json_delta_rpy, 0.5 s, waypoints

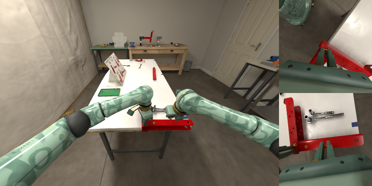R 544 -181 111, 42 4 -91, 11 -99 0, 10. L 534 -27 71, 0 -1 -100, 93 37 0, 10. Base. Head 0 35. Camera 178 0 531, 82 0 -57, 0 -100 0

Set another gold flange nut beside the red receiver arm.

{"right": {"position": {"x": 0.0, "y": 3.2, "z": -1.0}, "rotation": {"roll": 0.0, "pitch": 0.0, "yaw": 1.5}, "grip": 0.00}, "left": {"position": {"x": -0.2, "y": 0.2, "z": 3.4}, "rotation": {"roll": 0.0, "pitch": -0.1, "yaw": 0.0}, "grip": 0.22}, "base": {"forward": -0.1, "left": 0.0, "turn_left": 0.0}}
